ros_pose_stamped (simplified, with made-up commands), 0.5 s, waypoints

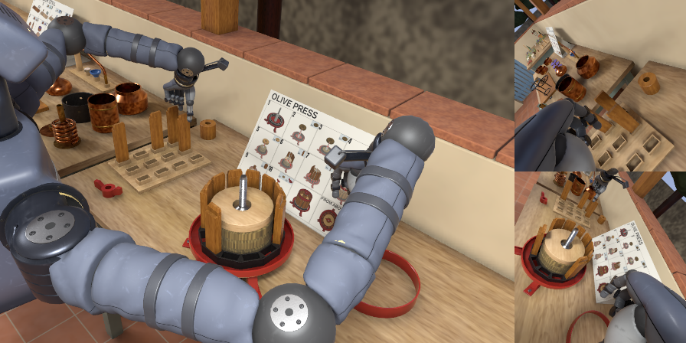R 540 -309 322, 0 0 -100, 34 94 0, 49, tips 15 3 125, 15 90 125, 6 44 75, -10 40 66, -22 39 60. L 573 378 209, 0 0 -100, -14 -99 0, 40, tips 15 -9 124, 15 -84 126, 6 -43 74, -10 -40 66, -21 -39 59. Base. Camera 4 -737 833, 50 66 -56, 81 -58 4
right_pose: {position: {x: 0.5399, y: -0.3093, z: 0.3216}, orientation: {x: 0.173, y: 0.985, z: 0.001, w: 0.000}}
right_gripper: {position: 0.0490}
right_thumb: {thumb_x: 0.0151, thumb_y: 0.0030, thumb_z: 0.1247}
right_index: {index_x: 0.0154, index_y: 0.0903, index_z: 0.1253}
right_middle: {middle_x: 0.0064, middle_y: 0.0437, middle_z: 0.0745}
right_ring: {ring_x: -0.0101, ring_y: 0.0399, ring_z: 0.0656}
right_little: {little_x: -0.0217, little_y: 0.0388, little_z: 0.0597}
left_pose: {position: {x: 0.5725, y: 0.3781, z: 0.2087}, orientation: {x: -0.998, y: 0.070, z: 0.002, w: 0.002}}
left_gripper: {position: 0.0395}
left_thumb: {thumb_x: 0.0149, thumb_y: -0.0093, thumb_z: 0.1243}
left_index: {index_x: 0.0151, index_y: -0.0842, index_z: 0.1257}
left_middle: {middle_x: 0.0058, middle_y: -0.0434, middle_z: 0.0740}
left_ring: {ring_x: -0.0096, ring_y: -0.0401, ring_z: 0.0658}
left_little: {little_x: -0.0214, little_y: -0.0390, little_z: 0.0594}
base: {forward: 0.0000, left: 0.0000, turn_left: 0.000}

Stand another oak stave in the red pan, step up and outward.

right_pose: {position: {x: 0.5401, y: -0.3094, z: 0.3217}, orientation: {x: 0.173, y: 0.985, z: 0.001, w: 0.000}}
right_thumb: {thumb_x: 0.0155, thumb_y: 0.0034, thumb_z: 0.1245}
right_index: {index_x: 0.0154, index_y: 0.0901, index_z: 0.1255}
right_middle: {middle_x: 0.0064, middle_y: 0.0437, middle_z: 0.0746}
right_ring: {ring_x: -0.0102, ring_y: 0.0398, ring_z: 0.0656}
right_little: {little_x: -0.0211, little_y: 0.0388, little_z: 0.0591}
left_pose: {position: {x: 0.6067, y: 0.4601, z: 0.1871}, orientation: {x: -0.999, y: -0.050, z: -0.001, w: 0.002}}
left_gripper: {position: 0.0396}
left_thumb: {thumb_x: 0.0149, thumb_y: -0.0088, thumb_z: 0.1243}
left_index: {index_x: 0.0152, index_y: -0.0843, index_z: 0.1257}
left_middle: {middle_x: 0.0058, middle_y: -0.0434, middle_z: 0.0742}
left_ring: {ring_x: -0.0097, ring_y: -0.0400, ring_z: 0.0654}
left_little: {little_x: -0.0212, little_y: -0.0390, little_z: 0.0589}
base: {forward: -0.0001, left: 0.0000, turn_left: 0.000}
